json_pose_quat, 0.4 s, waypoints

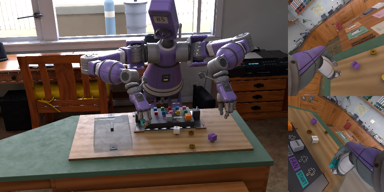R 576 -173 931, 0 -1 -100, 91 42 0, 23, tips 15 28 124, 23 67 125, 6 66 125, -10 43 56. L 640 181 983, 0 0 -100, -96 -26 0, 9, tips 15 -30 124, 15 -64 125, 6 -44 74, -10 -41 66. Base. Camera 1840 -243 1633, -91 5 -41, 7 100 -2
{"right": {"position": [0.576, -0.173, 0.931], "rotation": [0.002, 0.538, 0.843, -0.003], "gripper": 0.023, "thumb": [0.015, 0.028, 0.124], "index": [0.023, 0.067, 0.125], "middle": [0.006, 0.066, 0.125], "ring": [-0.010, 0.043, 0.056]}, "left": {"position": [0.640, 0.181, 0.983], "rotation": [0.001, 0.795, -0.607, -0.001], "gripper": 0.009, "thumb": [0.015, -0.030, 0.124], "index": [0.015, -0.064, 0.125], "middle": [0.006, -0.044, 0.074], "ring": [-0.010, -0.041, 0.066]}, "base": [0.000, 0.000, 0.000]}

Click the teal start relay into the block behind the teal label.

{"right": {"position": [0.566, -0.169, 0.936], "rotation": [0.002, 0.661, 0.750, -0.003], "gripper": 0.009, "thumb": [0.016, 0.044, 0.119], "index": [0.023, 0.060, 0.123], "middle": [0.006, 0.058, 0.122], "ring": [-0.010, 0.042, 0.056]}, "left": {"gripper": 0.008, "thumb": [0.015, -0.030, 0.125], "index": [0.015, -0.063, 0.125], "ring": [-0.010, -0.041, 0.065]}}
